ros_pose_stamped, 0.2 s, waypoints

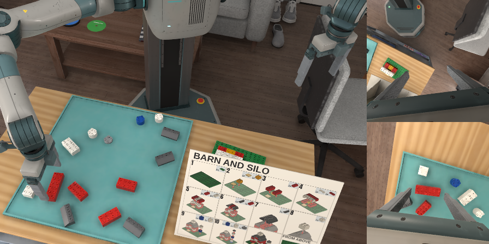R 608 -564 64, -1 0 -100, -94 35 1, 110. L 549 329 288, 0 0 -100, -15 99 0, 128. Base. Camera 1213 -349 1064, -58 20 -79, 26 96 6
right_pose: {position: {x: 0.6085, y: -0.5642, z: 0.0637}, orientation: {x: 0.571, y: -0.821, z: -0.003, w: 0.003}}
right_gripper: {position: 0.1098}
left_pose: {position: {x: 0.5491, y: 0.3286, z: 0.2881}, orientation: {x: -0.076, y: 0.997, z: 0.002, w: 0.000}}
left_gripper: {position: 0.1280}
base: {forward: 0.0000, left: 0.0000, turn_left: 0.000}

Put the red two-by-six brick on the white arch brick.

right_pose: {position: {x: 0.6093, y: -0.5647, z: 0.0554}, orientation: {x: 0.571, y: -0.821, z: 0.001, w: 0.003}}
left_pose: {position: {x: 0.5488, y: 0.3288, z: 0.2882}, orientation: {x: -0.076, y: 0.997, z: 0.001, w: 0.000}}
